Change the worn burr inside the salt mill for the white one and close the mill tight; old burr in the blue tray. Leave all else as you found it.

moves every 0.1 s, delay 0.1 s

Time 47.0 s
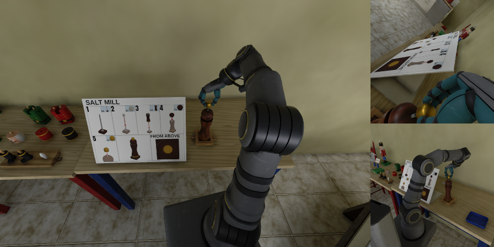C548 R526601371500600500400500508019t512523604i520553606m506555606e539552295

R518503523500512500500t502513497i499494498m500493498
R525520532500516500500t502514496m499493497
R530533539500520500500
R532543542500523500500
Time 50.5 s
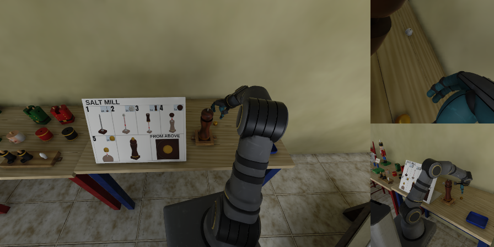C548 R544638395500600500449500586048t512509604i520570605m506570605e542558306

R489428485500516500500t501493500i500506500m500506500
R481433476500516500500t500497500i500502500m500502500
R472442464500516500500t500493500i500507500m500507500
R466451456500515500500t500494500i500506500m500506500
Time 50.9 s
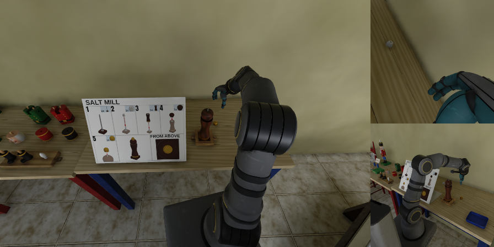C548 R542615391500600501463500593059t513504604i520575605m506575606e536551294

R465462454499514500500
R466473456499512500500
R473489465499509500500
R479505474499506500500
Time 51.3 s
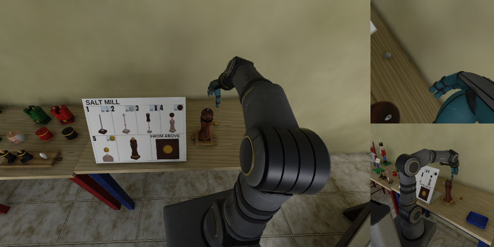C548 R530601376501600501480500598071t513498604i520581605m506581606e534547272

R488524485499504500500
R494538493t500502500i500498500m500498500
R498541498t500505501
R499535500t500501500
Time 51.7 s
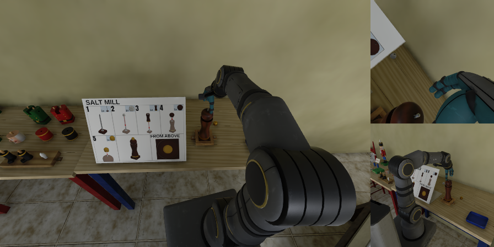C548 R526605371501600500484500599070t513498604i520580605m506581606e534547269

R500523500t500506501i500498501m500497500
Rt500499500i500500499m499500500
Ri500500499m500501500
Rt500499499m500498499
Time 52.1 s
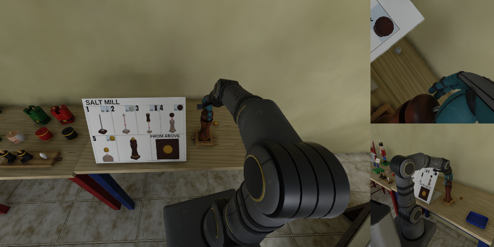C548 R526615371501600500484500599063t513502605i520578606m506578606e534547270

Rt500502499i500494500m500495499
Ri500493501m500495500
Rt500505500i500493501m500495501
Rt500506500i500495500m500495500
